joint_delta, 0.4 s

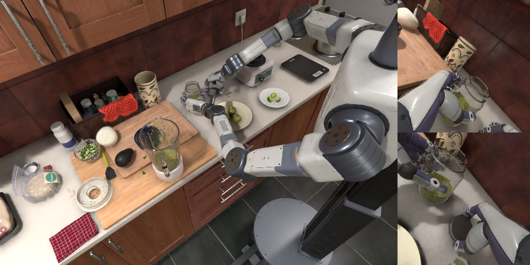R joints 76 46 -109 84 -139 40 -108, 634 -275 16, 0 0 -100, 100 -4 0, 63, tips 16 12 125, 23 91 128, 6 90 125, -10 40 62, -21 40 55. L joints 42 -2 -67 55 131 30 -7, 692 -151 77, 49 -83 -26, -86 -51 0, 74, tips 15 -3 124, 21 -92 125, 4 -92 125, -12 -92 121, -27 -89 109. Torso joints 850. Base. Camera 187 625 882, 35 -54 -77, -88 -47 -7

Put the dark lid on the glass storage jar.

R519511497516521500473485t502541488i499484500m500470493r500501495l500502497 L500500500501502500499485t503454491i500526498m500514498r500507500l500500500 B500500500
